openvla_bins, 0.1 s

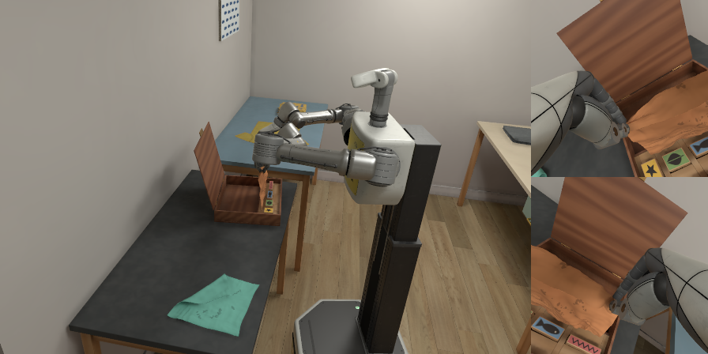R -3 -129 2111, -5 93 36, -100 -7 3, 0, tips 17 43 133, 18 59 134, 7 49 67, -11 47 60. L -15 -31 1919, -4 82 57, 100 7 -2, 0, tips 17 -43 133, 18 -58 134, 7 -48 68, -11 -46 60. Base. Camera 1118, 4 -88 -46

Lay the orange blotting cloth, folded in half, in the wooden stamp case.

120 136 132 128 128 128 0 128 128 128 128 128 128 128 128 128 128 128 128 120 136 132 128 128 128 0 128 128 128 128 128 128 128 128 128 128 128 128 128 128 128
